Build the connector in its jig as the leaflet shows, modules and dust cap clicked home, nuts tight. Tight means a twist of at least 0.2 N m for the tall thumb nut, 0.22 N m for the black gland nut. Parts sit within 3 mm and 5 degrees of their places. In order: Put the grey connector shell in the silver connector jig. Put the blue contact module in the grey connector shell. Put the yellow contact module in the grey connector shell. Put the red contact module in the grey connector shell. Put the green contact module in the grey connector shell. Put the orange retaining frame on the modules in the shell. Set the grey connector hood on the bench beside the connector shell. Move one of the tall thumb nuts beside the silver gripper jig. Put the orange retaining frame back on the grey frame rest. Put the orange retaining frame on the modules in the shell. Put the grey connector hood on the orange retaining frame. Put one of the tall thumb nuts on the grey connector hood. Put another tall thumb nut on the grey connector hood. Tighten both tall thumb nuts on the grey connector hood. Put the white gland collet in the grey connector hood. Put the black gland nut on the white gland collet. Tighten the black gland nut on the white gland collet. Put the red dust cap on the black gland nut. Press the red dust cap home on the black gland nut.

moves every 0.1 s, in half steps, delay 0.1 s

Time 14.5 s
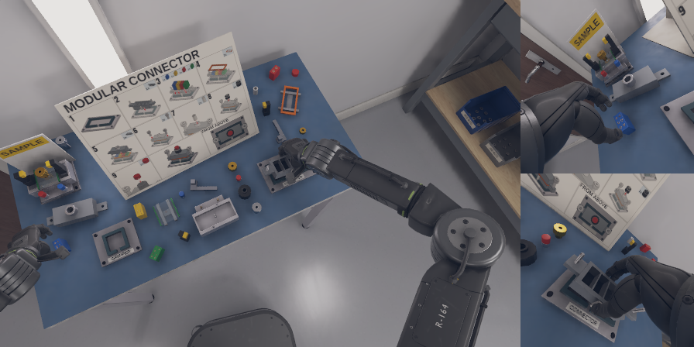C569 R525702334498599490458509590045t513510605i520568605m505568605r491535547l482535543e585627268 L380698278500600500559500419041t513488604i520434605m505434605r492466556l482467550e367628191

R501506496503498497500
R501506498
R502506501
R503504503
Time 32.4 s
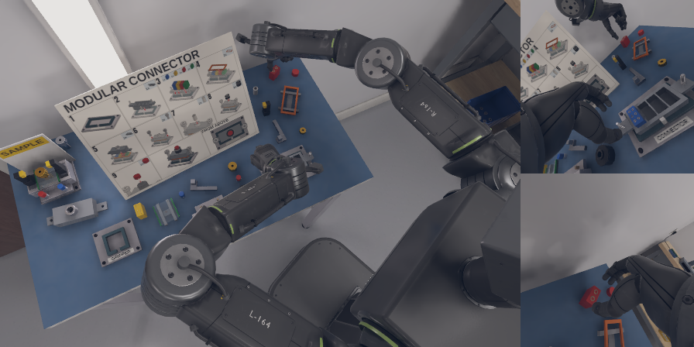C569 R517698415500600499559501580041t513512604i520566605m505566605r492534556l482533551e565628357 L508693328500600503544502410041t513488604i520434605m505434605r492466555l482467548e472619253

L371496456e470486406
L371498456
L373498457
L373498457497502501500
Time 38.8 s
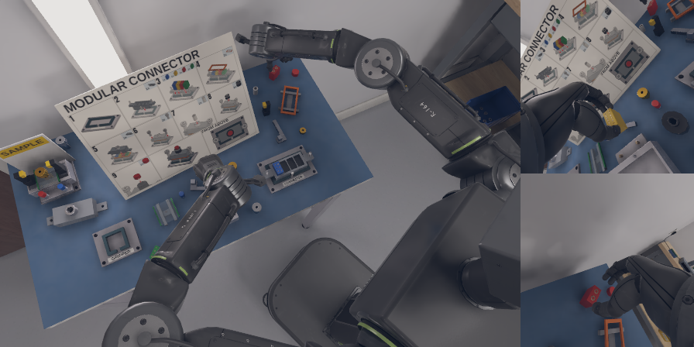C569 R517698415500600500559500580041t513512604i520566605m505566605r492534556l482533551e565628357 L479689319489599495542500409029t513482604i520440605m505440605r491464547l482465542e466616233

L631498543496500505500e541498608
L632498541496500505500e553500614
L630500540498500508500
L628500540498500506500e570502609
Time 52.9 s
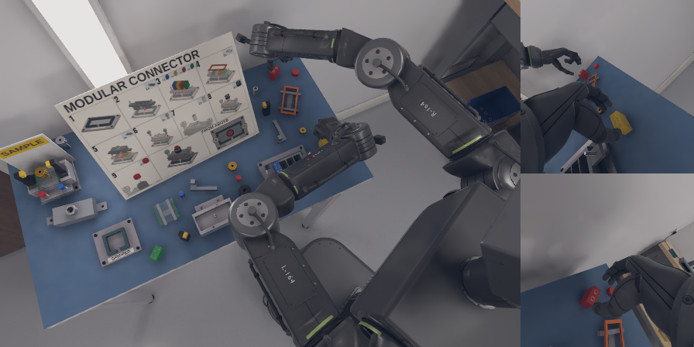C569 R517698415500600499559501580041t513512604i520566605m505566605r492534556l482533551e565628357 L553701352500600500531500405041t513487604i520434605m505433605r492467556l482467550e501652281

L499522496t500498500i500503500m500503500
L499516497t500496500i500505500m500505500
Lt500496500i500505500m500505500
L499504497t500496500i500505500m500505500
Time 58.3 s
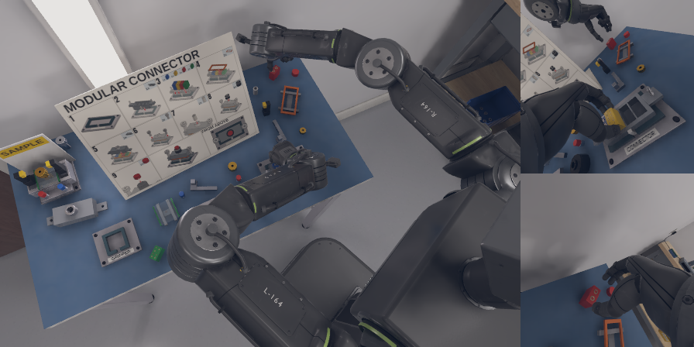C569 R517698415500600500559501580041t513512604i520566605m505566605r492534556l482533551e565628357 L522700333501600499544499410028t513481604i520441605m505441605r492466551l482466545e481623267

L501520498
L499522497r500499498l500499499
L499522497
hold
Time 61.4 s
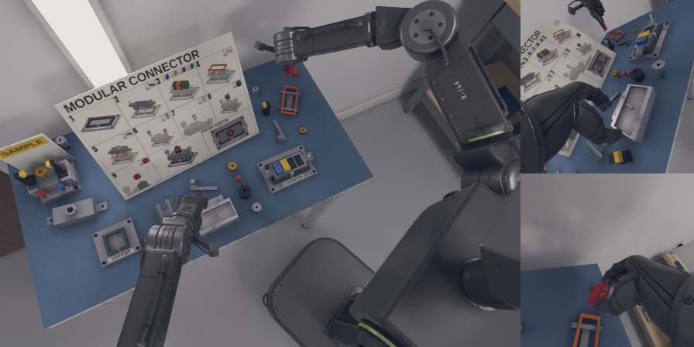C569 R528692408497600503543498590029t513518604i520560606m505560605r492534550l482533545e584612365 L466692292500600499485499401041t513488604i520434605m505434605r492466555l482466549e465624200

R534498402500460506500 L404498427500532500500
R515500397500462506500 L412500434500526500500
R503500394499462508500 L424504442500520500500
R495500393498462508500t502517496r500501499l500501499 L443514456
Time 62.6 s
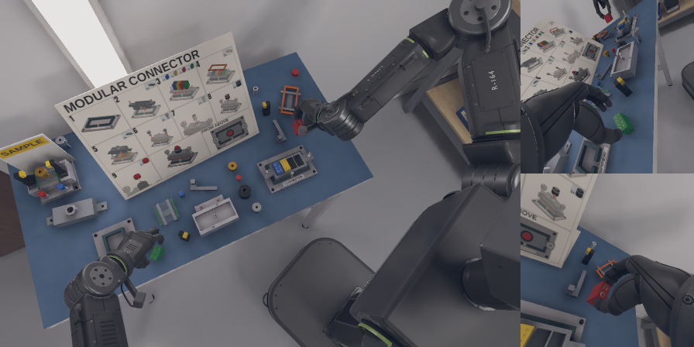C569 R532692357484599497475499597029t513518604i520560606m505560605r492535547l482535543e600607367 L440698273500600500462500407041t513488604i520434605m505434605r492466555l482467550e467632193

R494504408496472505500
R496510423497482503500
R496514440
R499518464
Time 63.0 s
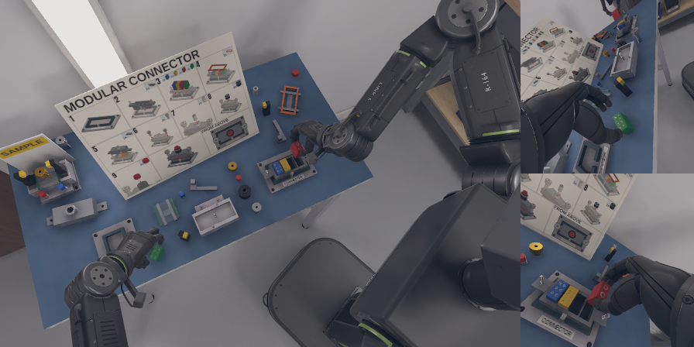C569 R530692341482598492459500591029t513518604i520560606m505560605r492535547l482535543e593607366 L440698273500600500462500407041t513488604i520434605m505434605r492466555l482467550e467632193

R499518483500498500500
R502514494500498500500e488506498
hold
hold
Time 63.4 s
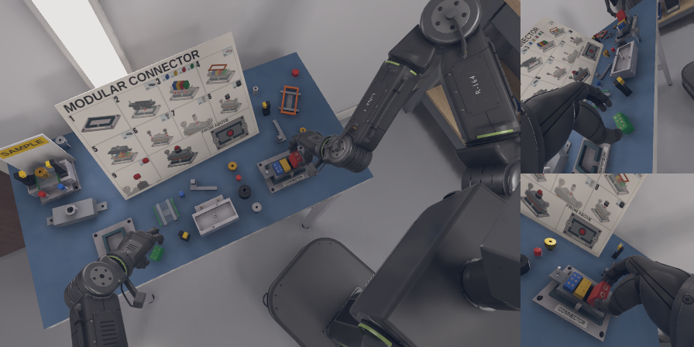C569 R530695336482598491457500590029t513518604i520560606m505560605r492535547l482535543e588610366 L440698273500600500462500407041t513488604i520434605m505434605r492466555l482467550e467632193

hold
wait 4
L504498501
R503500503 L506498502
hold
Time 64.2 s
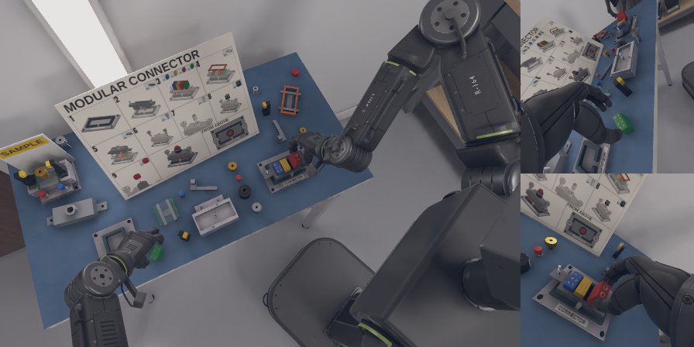C569 R530696336482598491457500590029t513518604i520560606m505560605r492535547l482535543e588610366 L440698274500600500462500407041t513488604i520434605m505434605r492466555l482467550e467632193

hold
L504498501
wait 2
R498500499503500505500t500509499i500495499m500496499
R495500496503500509500t499500500i500499500m500499500
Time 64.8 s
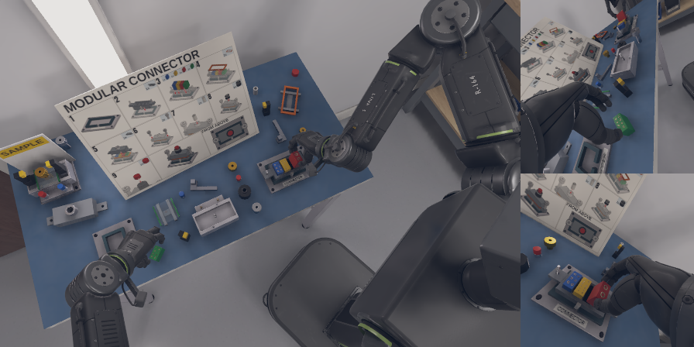C569 R530696337482598491457500590029t513518604i520560606m505560605r492535547l482535543e589610366 L441698274500600500462500407041t513488604i520434605m505434605r492466555l482467550e467632193

R495502496t500499500i500501500m500501500
R497504497
R500506500
R502506501
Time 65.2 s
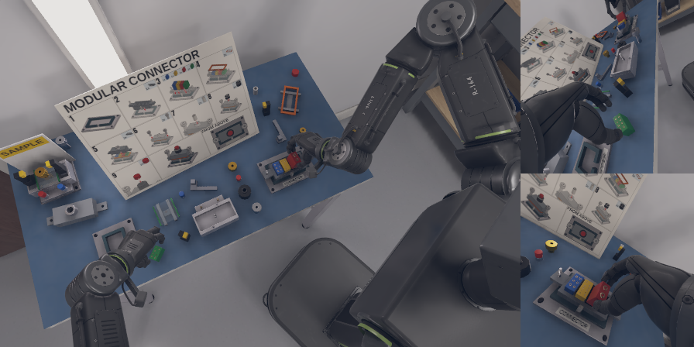C569 R529696336479597493457497590033t513516605i520561606m506561605r492535547l482535543e588611366 L441698274500600500462500407041t513488604i520434605m505434605r492466555l482467550e467632193

R504504501501500498500t500502500
R504502499504500495500
R501502498506500487500
R495502496509500480500t501502499
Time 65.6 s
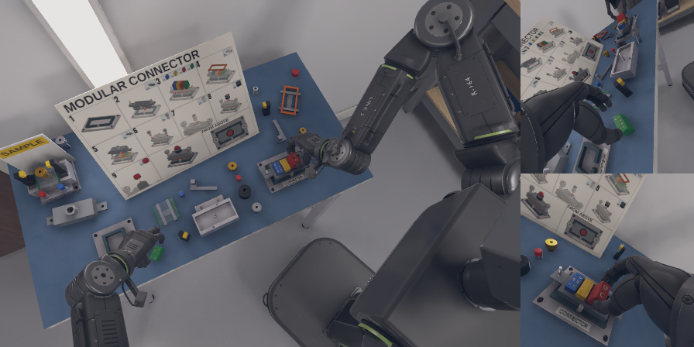C569 R529697336480598493457497590033t513516605i520561606m506561605r492535547l482535543e587612366 L441698274500600500462500407041t513488604i520434605m505434605r492466555l482467550e467632193

R492502498511500478500t501503499
R492502498511500480500t500501500i500496500m500497500r500499508l501498507e454484474
R495504496507500484500t499500500i500494500m500495500
R497506497506500489500i500499500l500499506
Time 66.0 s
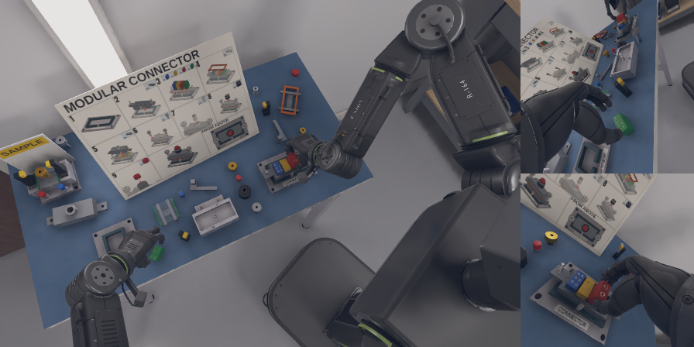C569 R528698336491600499457497590032t514516604i520561606m505561605r492535549l482534544e580610362 L441698274500600500462500407041t513488604i520434605m505434605r492466555l482467550e466632193

R501510498t499502500i500498500m499500500
R503514499t501518497i499492498m499494498r500500499
R503518499t503533490i498484495m499487495r500500497l500500498
R503520499t505541482i498479492m500482491l501500498
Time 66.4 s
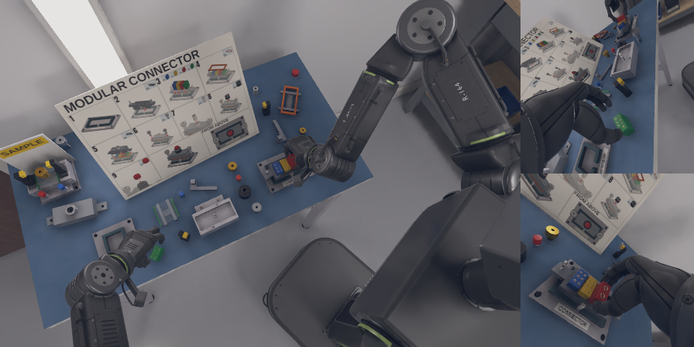C569 R527699336496600501457497590030t513515604i520558606m505559605r492534555l482533550e576610361 L441698274500600500462500407041t513488604i520434605m505434605r492466555l482467550e466632193

R502522501r500500498
R502524501t505540482i497478492m499481492r500500498l501500498
R502520501r500500498
R502520501r500500498l500500498
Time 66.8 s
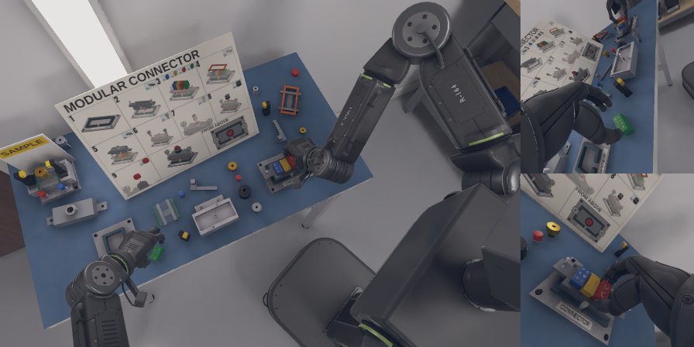C569 R527702336496600501457497590027t513518604i521558605m506558604r492534552l483533548e575612361 L441698274500600500462500407041t513488604i520434605m505434605r492466555l482467550e466632193

hold
Rt505539482r499500498l500500498
hold
hold
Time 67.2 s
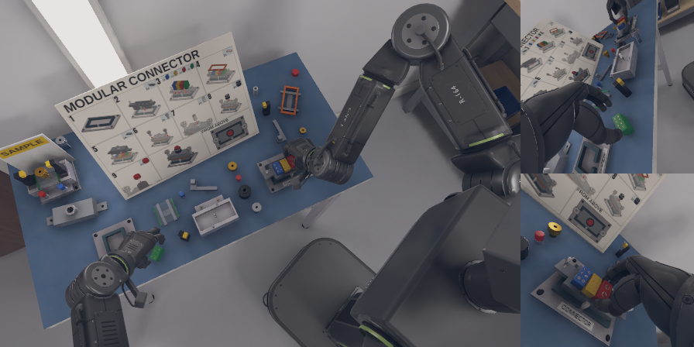C569 R527702335495600501456497590027t512518604i519558605m503558604r492534549l482533545e575612361 L441698274500600500462500407041t513488604i520434605m505434605r492466555l482467550e466632193

R506520502r500501498l500501499
R506524502
hold
hold
R504518501r500501499l500501499
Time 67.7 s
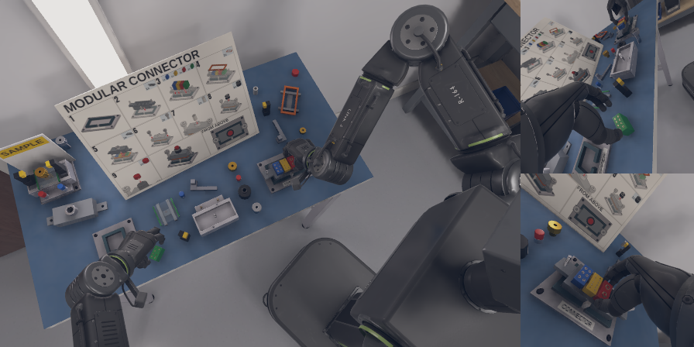C569 R527703336496600501456497590027t512518604i519559606m503558605r492535547l482534544e575613361 L441698274500600500462500407041t513488604i520434605m505434605r492466555l482467550e466632194

hold
hold
R504510501t504533487i499480493m501483493r500501500 L500510500
R504502501t502524493i500486496m501488496 L500520500
Rt501509498i500495499m500496499 L500528500
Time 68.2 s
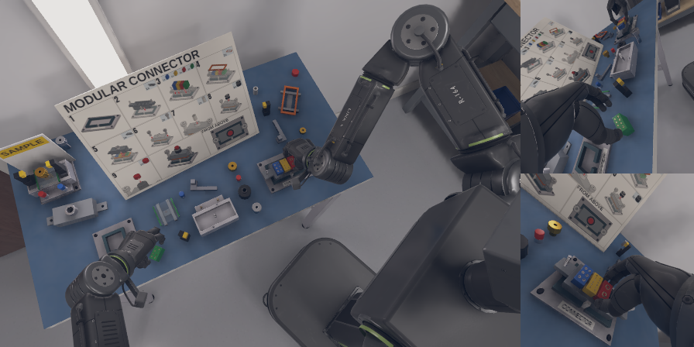C569 R527703336496600501456498590027t512518604i519559606m504558605r492536547l482535543e575613361 L441698274500600500462500407041t513488604i520434605m505434605r492466555l482467550e466632194

R504498499t499500500i499501500m499500500r500499500 L502530501
R504484499t499500500i499502500m499501500e501484496 L502528501
R504468501t499500500m499501500 L502522501t500497500i500502500m501502500e496504511
R503452516500492500500t500500499i500502500m500502500 L503514499t500495500i500505500m501504500e497500510
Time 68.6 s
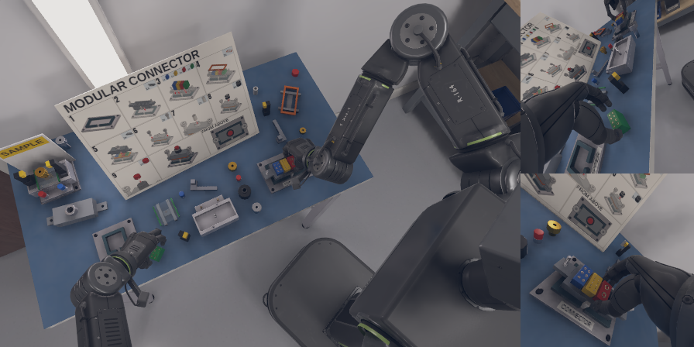C569 R527702336496600501457497590032t512516604i519560606m503560605r492535547l482535543e575612361 L440703274500600500462500407041t513488604i520434605m505434605r492466555l482467550e466634194

R504448533500484500500t500496499i500505500m500505500r500500501l500500501 L504508499
R503460554500474500500t501491500i500510500m501511500r500500503l500499503 Lt499496500i500504500m500504500
R504474566500464500500t500490501i501510500m501511500r500499503e593488530 L504502501t499496500i500504500m500504500
R503488575501458498500t500494501m502507500r500499505l501498504e607516539 Lt500501500i500504500
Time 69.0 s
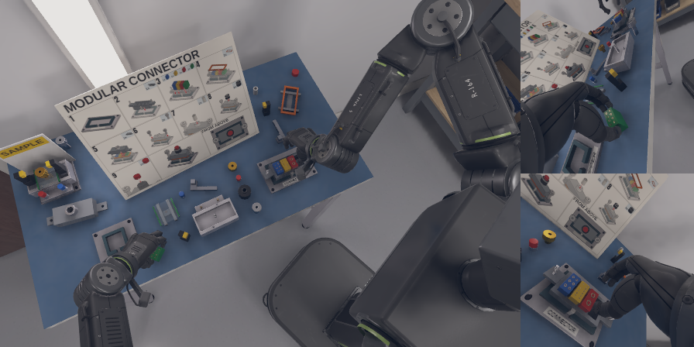C569 R527695340496600501450497586041t512512604i519565606m503565605r492535548l481535544e584606362 L441705274500600500462500407033t513484604i520438605m506438605r492466555l482467550e466634195

R504494577501456498500l500500503e612536539 Lt500498500i500501500m499500500
R506498578501456498500e610548532 Lt501490498i500503499m499503499r500500499l500500499
R504498579500456500500r500500502l500500501e602548523 L503496499t501482496i499505498m500505498r500500497l500500498
R504498579500456500500r500500503l501499502e592546515 L503480499t502482496i499507499m500507498
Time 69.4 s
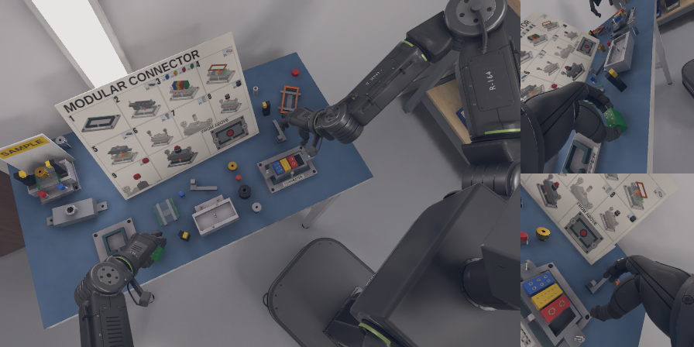C569 R528693353498600500430499571053t512506604i520572606m505572605r492534553l482534548e602610368 L441706274500600500462500407031t513484604i520440605m505440605r492466555l482467549e466634195

R504498579500456500500e573544509 L503456499t501483496i499509498m500508498l501500498
R504498579502456501500e561538505 L506424502501496503500r500500498l501499498
R506500578502456501500e546534502 L514404509501490503500r500500498
R506500578503456499500e531530502 L542406526501484503500r500500498l500500498
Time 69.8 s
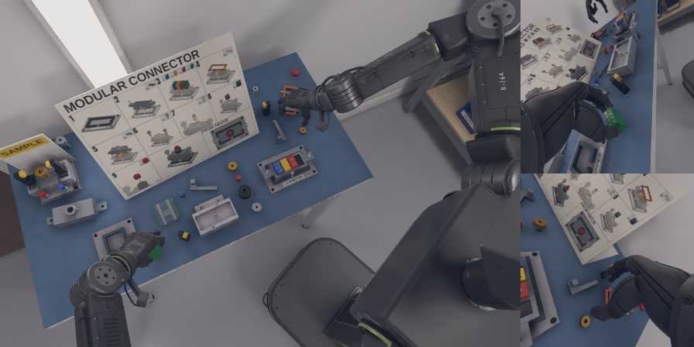C569 R528693366499600498414500551053t512506605i520572606m505572605r492534555l482533550e616617371 L441700274500600500463500407029t513481604i520440605m505440605r492466552l483467547e466632194

R504500577503458499500e518526502 L571422546503478505500
R502506578502460501500e510534503 L595452563503474505500r500500498l500500498
R501516574502462501500e499534504 L609476571503472505500
R502530558501472503500 L616492576503472505500
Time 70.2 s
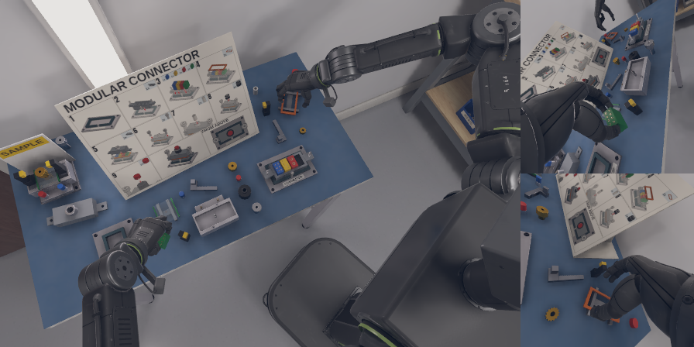C569 R528694380501600499404501528053t512506605i520572606m505572605r492534556l482533550e620622371 L450686280496600500474499403029t513482604i520440605m505440605r492466550l482467545e468626190

R503540537502482501500 L619496579503472505500m500509497r500499498l500499499
R503538518502492501500 L620498577503472505500
R503530505 L620498577503472505500
R503518499 L620498577502472507500
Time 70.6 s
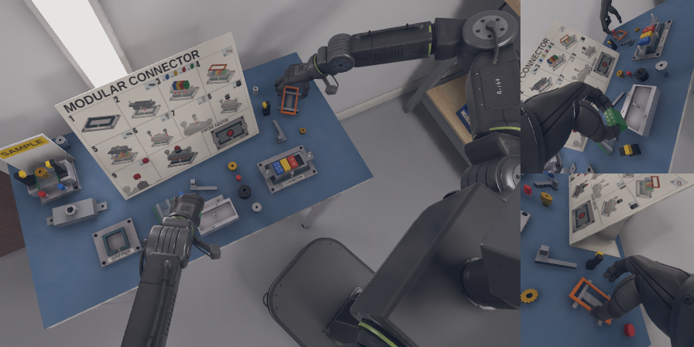C569 R528700388500600499401501515053t512506605i520572606m505572605r492534556l482533550e619627371 L469685294493600500490499400029t513482604i520440605m506440605r492465548l482466543e465621199

L617498578502472507500
L617498580502470507500e500496643
L617498578503470505500e513500654
L617498578503470505500e528502660
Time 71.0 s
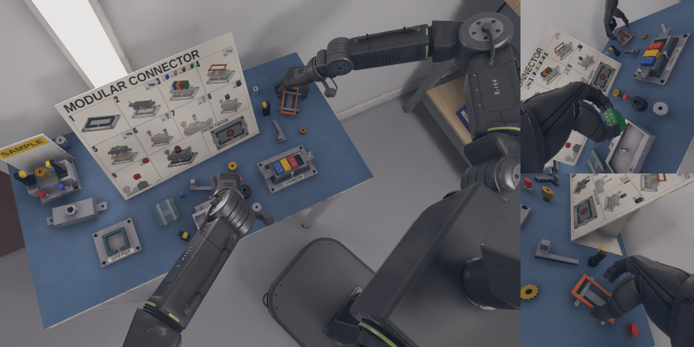C569 R529702388500600499401500515053t512506605i520572606m505572605r492534556l482533550e618628372 L489685307488599498507498400029t513482604i520440605m506440605r492465548l482466543e464619220

L617498578502472507500e543504664
L620498577502472507500e564492666
L618498576500472506500e588474663
L616498576500472506500e610452654
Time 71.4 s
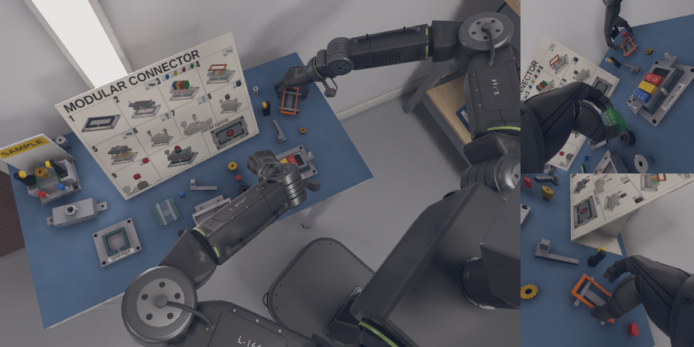C569 R529702388500600499401500515053t512506605i520572606m505572605r492534556l482533550e618628372 L509685321485599496524499403029t513482604i520440605m506440605r492465548l482466543e470618248

L611502572500474506500e621460638
L599514564500480506500e604504612
L584526553501484504500e576554584
L558540536e545580555
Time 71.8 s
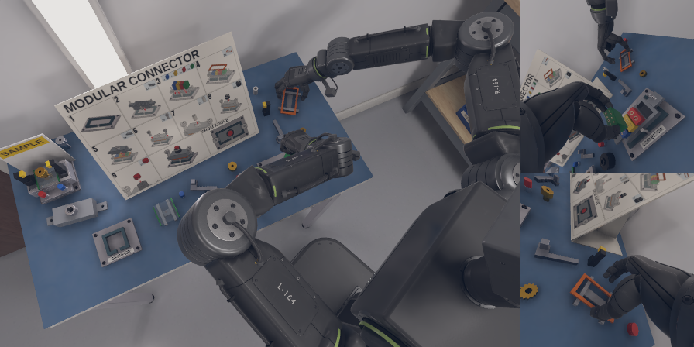C569 R529702388500600499401500515053t512506605i520572606m505572605r492534556l482533550e618627372 L528686334482598492538500408029t513482604i520440605m506440605r492465548l482466543e489613272

L532548519e524572531
L515544507500498500500e508554513
L504534499
L501520496
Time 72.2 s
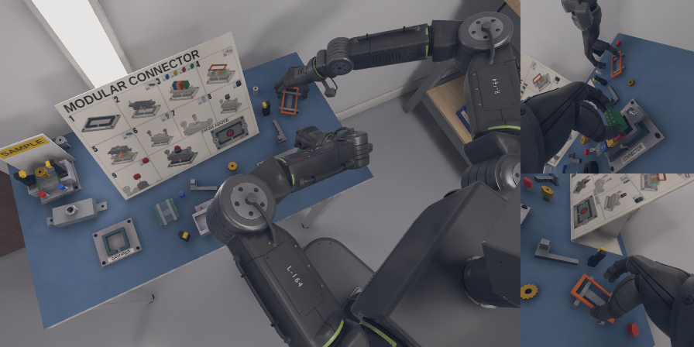C569 R529702388500600499401500514053t512506605i520572606m505572605r492534556l482533550e618628372 L535693339482598491543500410029t513482604i520440605m506440605r492465548l482466543e495624280

hold
L501502498
hold
hold
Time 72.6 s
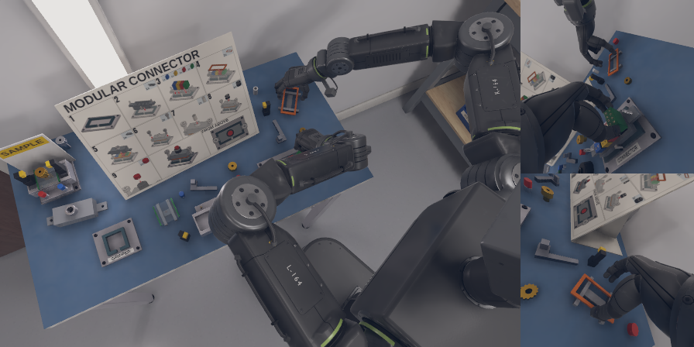C569 R529702388500600499401500515053t512506605i520572606m505572605r492534556l482533550e618628372 L535696339482598491543500410029t513482604i520440605m506440605r492465548l482466543e495627280

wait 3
R499498496 L499498496
R497498495 L498500493
hold
hold
R499498496
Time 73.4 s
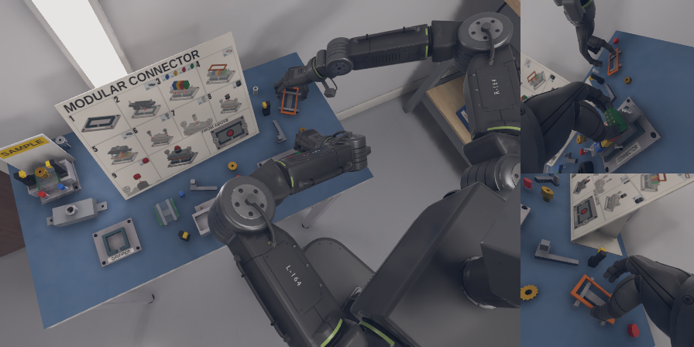C569 R528702388500600499401500514053t512506605i520572606m505572605r492534556l482533550e618628372 L535696339482598491543500410029t513482604i520440605m506440605r492465548l482466543e495627280

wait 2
L499496497503500499500
L497496497504500499500
L494496494505500497500
L490498492504500499500
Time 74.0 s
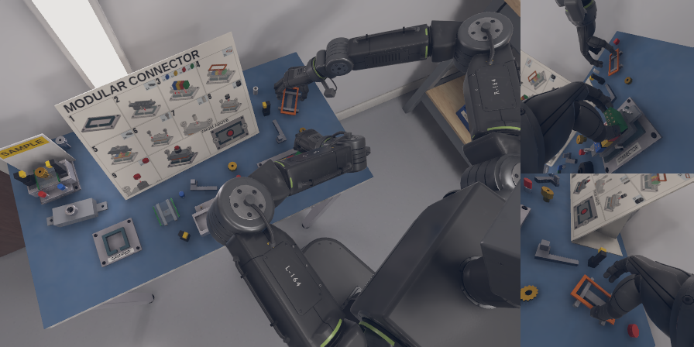C569 R528702388500600499401500514053t512506605i520572606m505572605r492534556l482533550e618628372 L535696339482598492543501410029t513482604i520440605m506440605r492465548l482466543e494627280

L492502493
L496504494
L499506496
L499506497
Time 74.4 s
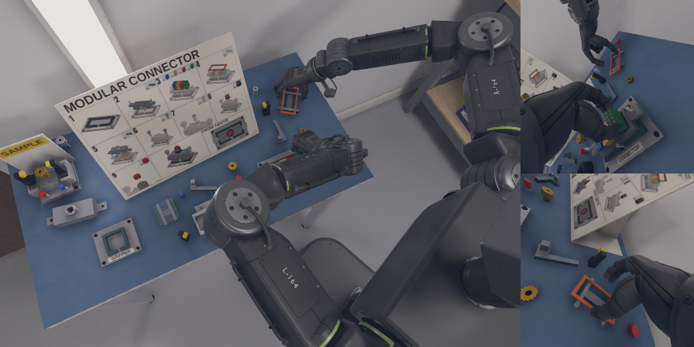C569 R528702388500600499401500514053t512506605i520572606m505572605r492534556l482533550e618628372 L534696338483598494543502410029t513482604i520440605m506440605r492465548l482466543e493627279

L501504498501500496500
L501502498502500492500
L497500495507500485500
L494500494511500480500e470504476
